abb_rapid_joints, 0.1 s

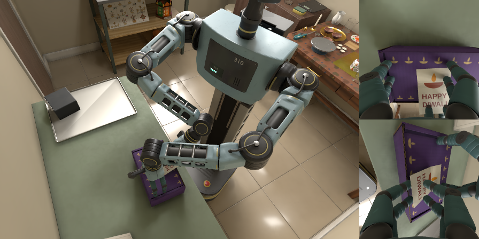R joints 83 4 -111 103 -129 92 -50, 418 6 902, 50 -22 -84, 77 -34 54, 18, tips 18 -18 131, 19 16 131, -19 16 131, -19 -19 130. L joints 78 8 -97 65 -98 77 -55, 518 5 885, 0 -1 -100, -40 -91 0, 107, tips 18 61 131, 19 -61 131, -19 -61 131, -19 61 131. Torso joints 748. Base. Camera 731 248 1723, -48 -34 -81, -65 76 7
T_ROB_R: MoveAbsJ [82.9,4.4,-110.9,103.5,-128.6,91.7,-49.6], vmax, fine, tool0;
T_ROB_R: g_MoveTo 17.7;
T_ROB_R: Set_thumb [18.2,-18.2,130.6];
T_ROB_R: Set_index [18.6,15.6,131.0];
T_ROB_R: Set_middle [-18.6,15.9,131.3];
T_ROB_R: Set_ring [-18.6,-18.8,130.2];
T_ROB_L: MoveAbsJ [77.8,7.8,-96.6,65.2,-97.8,77.1,-54.9], vmax, fine, tool0;
T_ROB_L: g_MoveTo 106.6;
T_ROB_L: Set_thumb [18.2,61.4,130.7];
T_ROB_L: Set_index [18.6,-61.4,130.8];
T_ROB_L: Set_middle [-18.6,-60.8,130.9];
T_ROB_L: Set_ring [-18.6,60.5,131.0];
Set_torso [748.3];
Set_base [0.0,0.0,0.0];

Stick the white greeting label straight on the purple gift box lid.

T_ROB_R: MoveAbsJ [82.2,6.4,-108.0,103.6,-124.1,89.5,-52.6], vmax, fine, tool0;
T_ROB_R: g_MoveTo 8.8;
T_ROB_R: Set_thumb [18.2,-15.0,129.6];
T_ROB_R: Set_index [18.6,10.4,129.5];
T_ROB_R: Set_middle [-18.6,11.2,129.7];
T_ROB_R: Set_ring [-18.6,-12.7,129.3];
T_ROB_L: MoveAbsJ [77.4,7.4,-96.8,64.1,-97.8,76.9,-55.3], vmax, fine, tool0;
T_ROB_L: g_MoveTo 91.6;
T_ROB_L: Set_thumb [18.4,59.9,131.4];
T_ROB_L: Set_index [18.6,-58.6,131.8];
T_ROB_L: Set_middle [-18.6,-60.3,131.2];
T_ROB_L: Set_ring [-18.6,59.0,131.5];
Set_base [0.1,0.1,0.0];
